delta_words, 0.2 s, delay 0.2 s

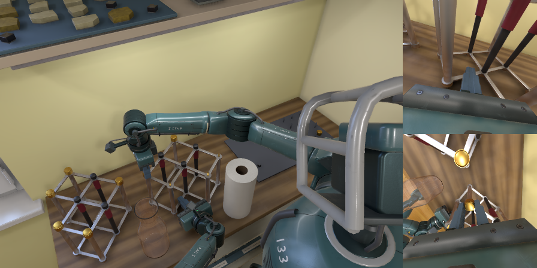R -188 721 585, 0 100 0, -43 0 90, 23. L -82 880 579, -55 29 79, 82 -1 57, 0. Base. Camera 906, -1 69 73, 100 1 0

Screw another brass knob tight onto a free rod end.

R left 2 down 1 away 1 cw 29 close 10 L left 1 down 9 near 2 tipnear 1 tipright 1
